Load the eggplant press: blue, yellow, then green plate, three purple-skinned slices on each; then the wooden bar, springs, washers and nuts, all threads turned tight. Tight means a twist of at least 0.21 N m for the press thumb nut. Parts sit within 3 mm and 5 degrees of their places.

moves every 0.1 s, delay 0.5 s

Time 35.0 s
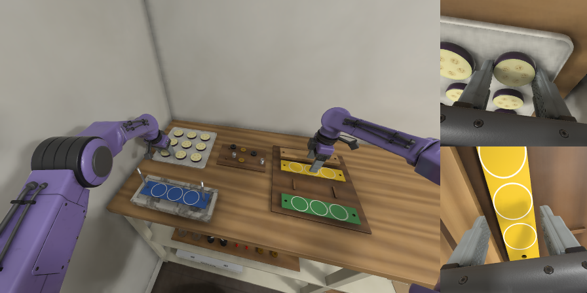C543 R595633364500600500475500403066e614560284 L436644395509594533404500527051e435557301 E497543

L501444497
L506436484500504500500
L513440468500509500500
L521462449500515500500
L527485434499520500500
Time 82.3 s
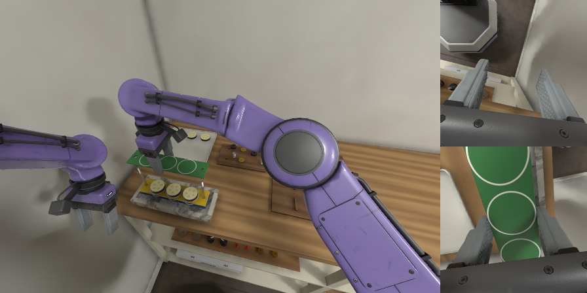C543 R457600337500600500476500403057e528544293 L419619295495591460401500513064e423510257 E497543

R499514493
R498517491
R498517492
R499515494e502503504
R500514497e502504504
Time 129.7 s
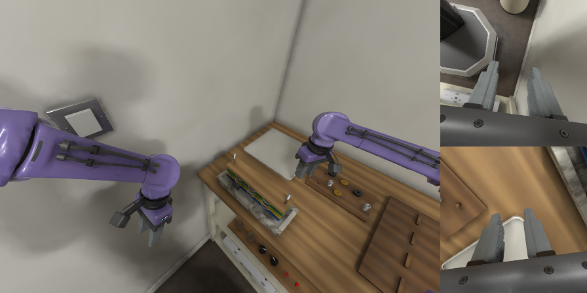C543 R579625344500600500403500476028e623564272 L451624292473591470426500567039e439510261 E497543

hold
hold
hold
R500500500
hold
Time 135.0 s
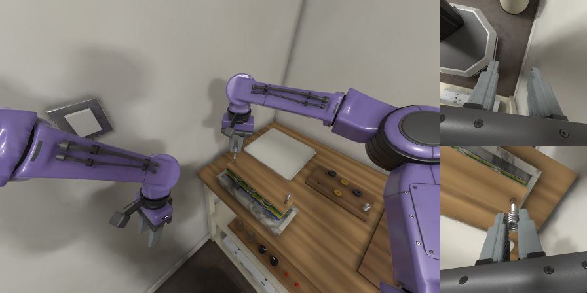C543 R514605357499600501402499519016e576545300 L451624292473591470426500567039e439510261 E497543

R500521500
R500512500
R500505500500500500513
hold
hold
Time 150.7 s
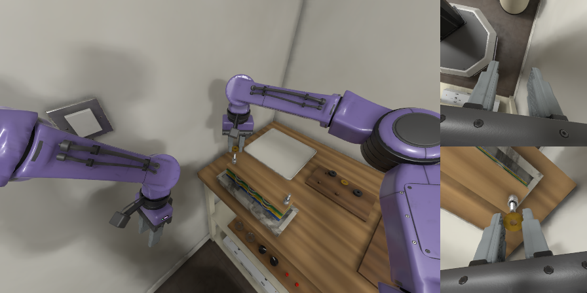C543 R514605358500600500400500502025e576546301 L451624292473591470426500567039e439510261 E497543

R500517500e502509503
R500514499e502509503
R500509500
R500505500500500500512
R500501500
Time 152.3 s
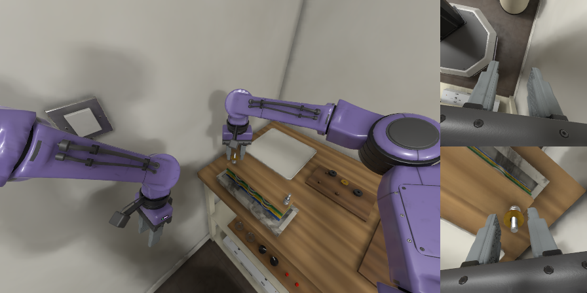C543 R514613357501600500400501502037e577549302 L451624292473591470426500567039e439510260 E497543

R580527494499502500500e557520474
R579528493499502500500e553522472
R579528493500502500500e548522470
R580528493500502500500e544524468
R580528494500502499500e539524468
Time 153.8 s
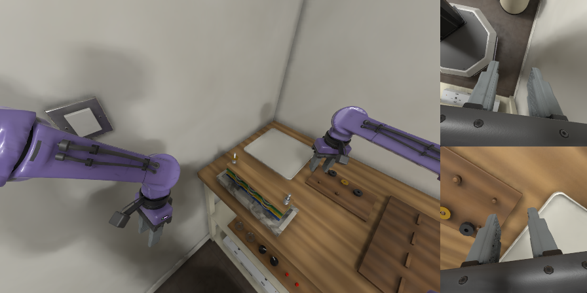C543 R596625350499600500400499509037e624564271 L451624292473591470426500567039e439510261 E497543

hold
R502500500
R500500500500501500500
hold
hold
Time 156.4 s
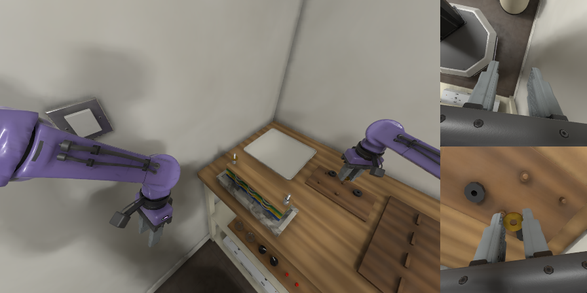C543 R617630345500600500401500510025e629570262 L451624292473591470426500567039e439510261 E497543

R430473471499495501500e493485512
R430473472499496500500e490481517
R431474472499496500500
R434475473499496501500
R439477474499496501500
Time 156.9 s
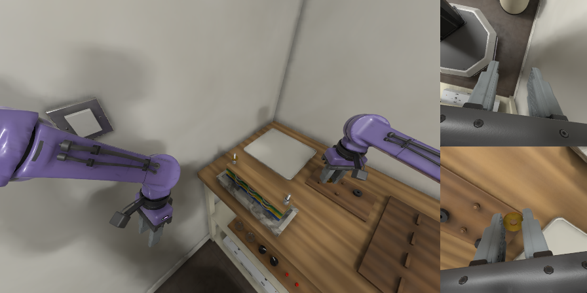C543 R590619334500600501400500505025e629567259 L451624292473591470426500567039e439510261 E497543

R451481479500497501500
R465487485
R480493492
hold
hold
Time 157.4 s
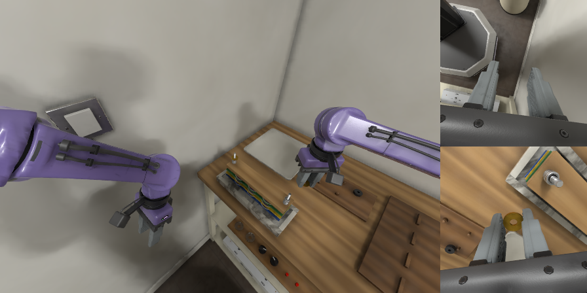C543 R563608323501600500400501499025e625559266 L451624292473591470426500567039e439510261 E497543

hold
hold
R500502496
R500504494499499500500
R500506491e504507498
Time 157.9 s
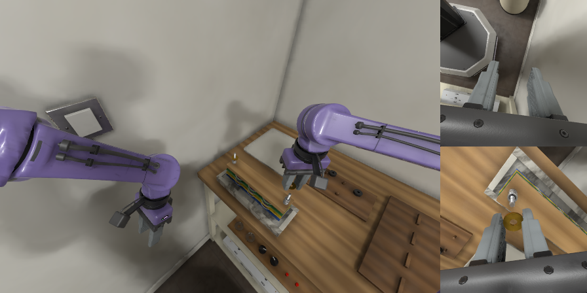C543 R551604318500600500400500497025e620551270 L451624292473591470426500567039e439510261 E497543

R500507491
R500508493
R500510496
R500511499
R500513500
R500516500
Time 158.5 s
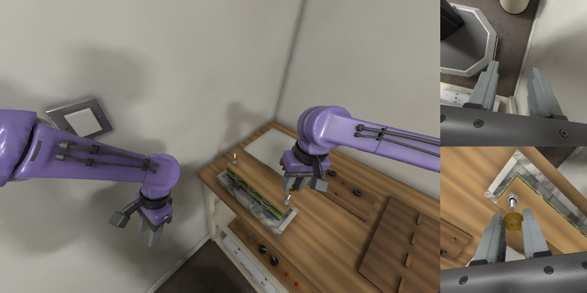C543 R551605317500600500400500496025e621552270 L451624292473591470426500567039e439510261 E497543

R500518500
R500517500
R500514500
R500509500
R500504500500500500512
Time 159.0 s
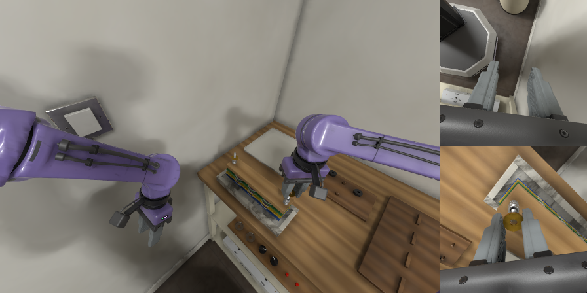C543 R551609315500600499400500496025e622554270 L451624292473591470426500567039e439510261 E497543

R500501500
hold
hold
R500499500
R500492500
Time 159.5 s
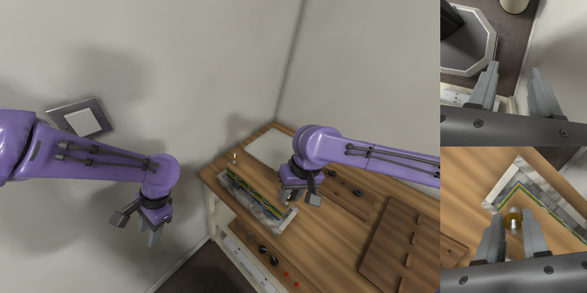C543 R551615315500600499400500496025e622556270 L451624292473591470426500567039e439510260 E497543

R501481500
R508464502
R518455504e505494487
R538470510e514509479
R557495515500500500503e520526474
R570519519
R576531520
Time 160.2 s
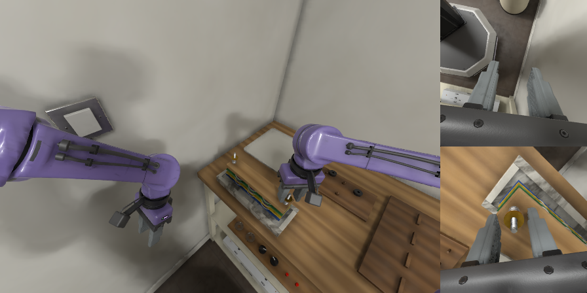C543 R551613315500600499400500496037e622555270 L451624292473591470426500567039e439510260 E497543

R576535519
R575536519
R575536518
R576536519
R577537519
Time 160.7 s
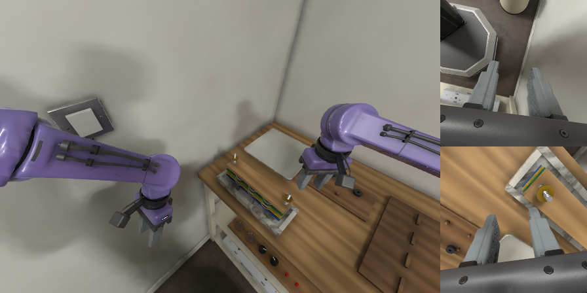C543 R567605319499600500400499496040e627560262 L451624292473591470426500567039e439510261 E497543

R576536519
R573535518
R569532517501501499500
R556526514
R540519510
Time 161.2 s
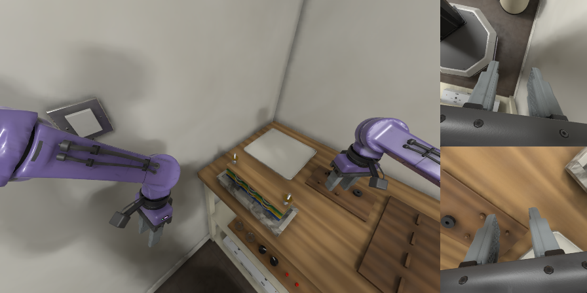C543 R597619327499600499400499496040e632572251 L451624292473591470426500567039e439510261 E497543

R523511506
hold
hold
hold
hold
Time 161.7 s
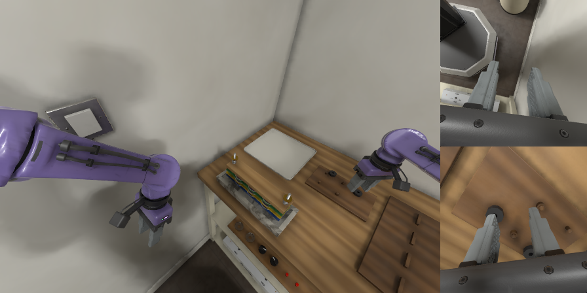C543 R626632334499600499400499497040e632574251 L451624292473591470426500567039e439510261 E497543

R500505500500500499500
R500511499
R499518499500499499500
R499522499
R500521500
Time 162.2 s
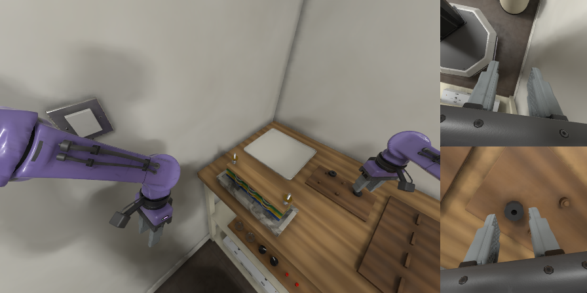C543 R632635336500600500400500497040e632574252 L451624292473591470426500567039e439510261 E497543

R500515500
R500509500
R500504500500500500481
hold
hold
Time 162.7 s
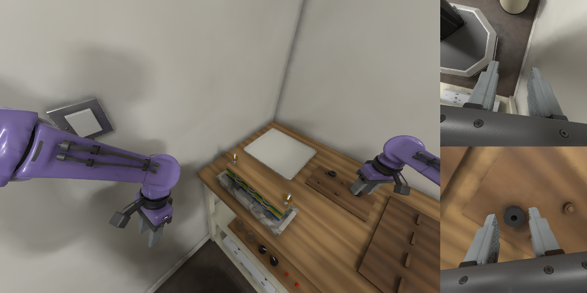C543 R631640336501600500400501496040e632574252 L451624292473591470426500567039e439510261 E497543

hold
R499498500
R499491500
R495482501500500500490
R478475504
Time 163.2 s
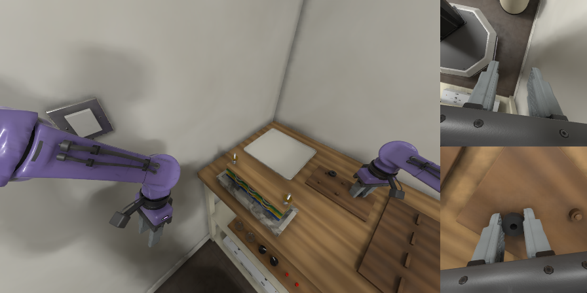C543 R632644336500600500400500496028e632574253 L451624292473591470426500567039e439510261 E497543

R457471508500499500500
R438471513500498500500
R427473515500497500500e492485524
R422475516
R420477515500498501500
R420477516500498501500
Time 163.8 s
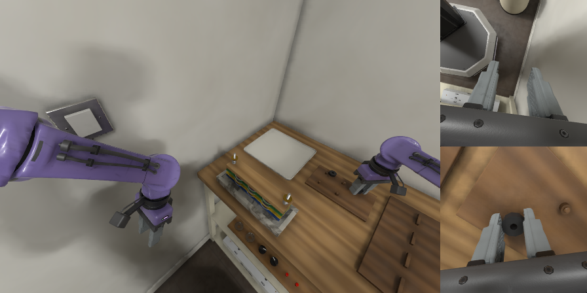C543 R628639336500600500400500496028e632574253 L451624292473591470426500567039e439510261 E497543

R420477516500498501500
R420477516500497501500
R420477516e466475541
R420476515500497501500e461476541
R420476515e456478540
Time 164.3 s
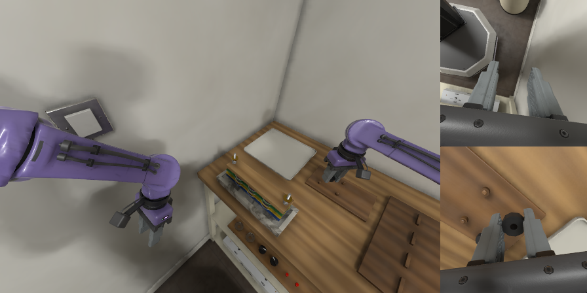C543 R599628343501600500400501493028e628567263 L451624292473591470426500567039e439510261 E497543

R420476516500497501500e451477538
R419476516e446479536
R419476516500498501500e442482534
R420477516501498501500e438485531
R422478516501498501500e437489526
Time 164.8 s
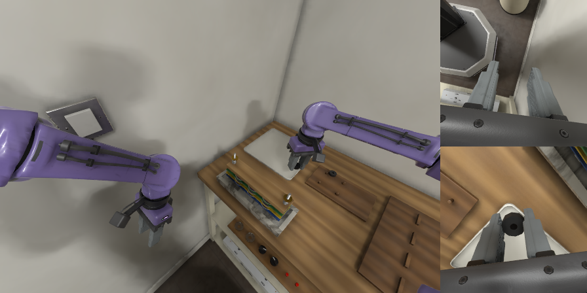C543 R566618349501600500401501489028e616556280 L451624292473591470426500567039e439510261 E497543

R428479515501498500500e438493521
R442482512501498501500
R458487508
R477493505500499501500
hold
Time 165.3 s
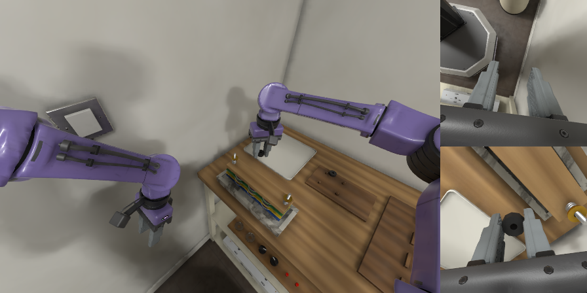C543 R533609356500600499401500486028e594547295 L451624292473591470426500567039e439510261 E497543

hold
hold
hold
R501502497
R502504493501500500500
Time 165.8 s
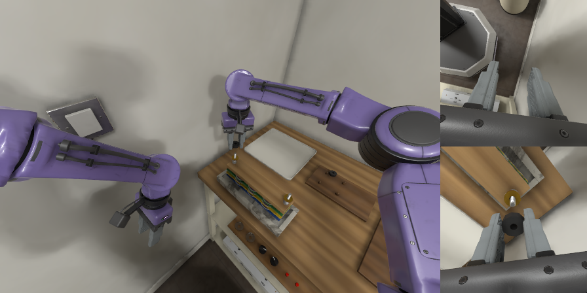C543 R514603360500600500401500484028e574545301 L451624292473591470426500567039e439510261 E497543

R503506490
R502506490
R502508493
R501510496
R500512499
R500513500
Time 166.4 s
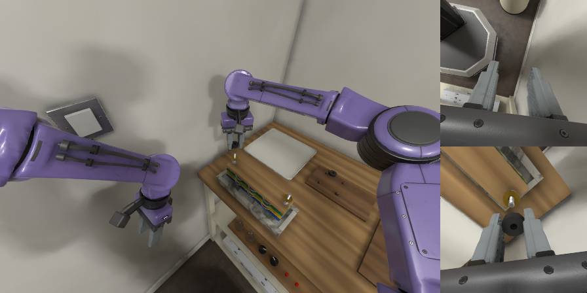C543 R514603359500600500401500484028e574545301 L451624292473591470426500567039e439510261 E497543

R500514500
R500515499
R500514499e502508503
R500511500500504500500
R500507500500522500500
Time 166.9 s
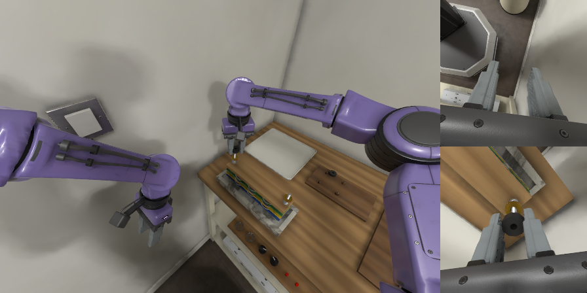C543 R514607357500600501401500484028e576545300 L451624292473591470426500567039e439510261 E497543

R500503500500544500500e493489497
R500501500500561500500
R500501500500568500500e488481493
R500501500500570500500
R501501500500571500500e485482492
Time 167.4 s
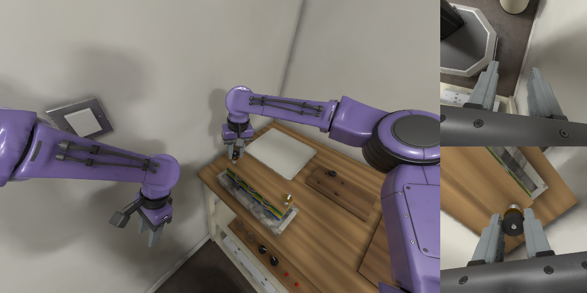C543 R514612357500600500401500485028e577547301 L451624292473591470426500567039e439510261 E497543

R501501500500571500500
R501501500500567500510e485484492
R501501500500548500509
R500500500500526500500
R500500500
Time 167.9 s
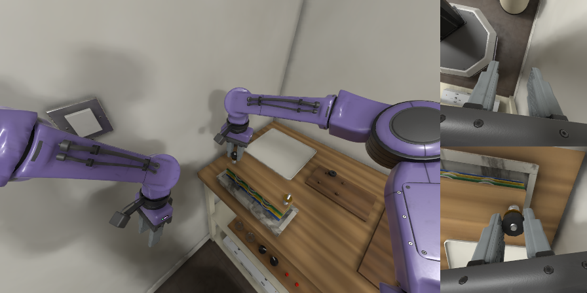C543 R514613357500600501418500557028e573541299 L451624292473591470426500567039e439510261 E497543

R500498500500502500500
R500492500
R502484500
R514477500
R529475500
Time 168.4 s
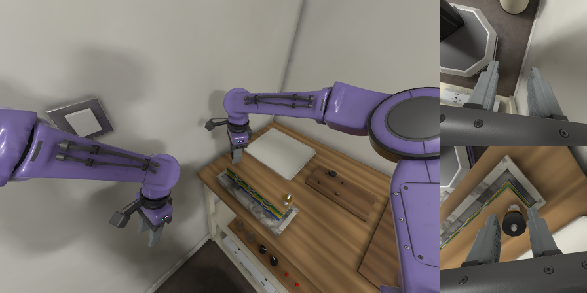C543 R514613357500600500485500599037e567535296 L451624292473591470426500567039e439510261 E497543

R549486501e535494488
R564500502500501500503e545500489
R573513502e550506489
R577518502e550509487
R576519502e547511486
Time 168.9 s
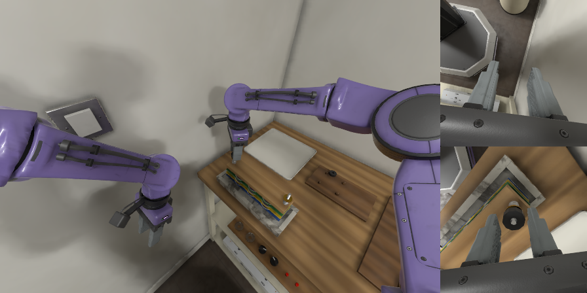C543 R515609357500600500487500599037e568534295 L451624292473591470426500567039e439510261 E497543

R576519501e545513485
R576519501500501500500e542515485
R576519502e539517485
R576519502e536519485
R576519502e533520486
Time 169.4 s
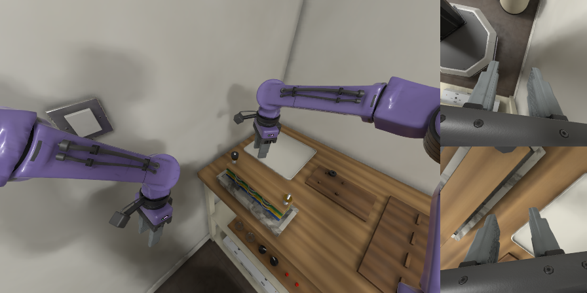C543 R539609357500600500488500599040e585533290 L451624292473591470426500567039e439510261 E497543

R576519502499501499500e529521487
R577519502e526522488
R577519502e522522490
R576520501500501500500e520522491
R570523501e516522494
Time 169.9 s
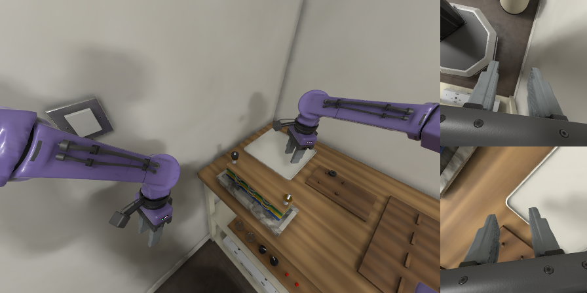C543 R571616358499600501489499599040e603540283 L451624292473591470426500567039e439510261 E497543

R561525501e511521498
R541526501e506517502
R522523501e502512504
R507516501e501507502
hold
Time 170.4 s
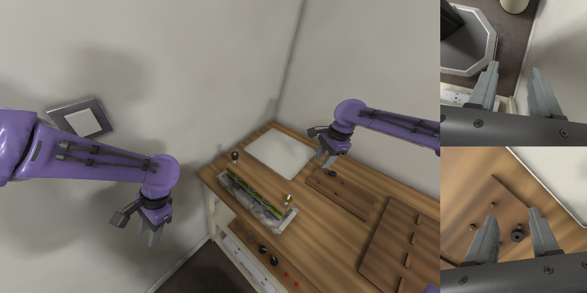C543 R602624359500600500490500599040e613549278 L451624292473591470426500567039e439510261 E497543

hold
hold
R500505499500499499500 L506498506501500499497
R500511500500498499500 L514495514502500498500
R500519500500497499500 L528491529504500496500
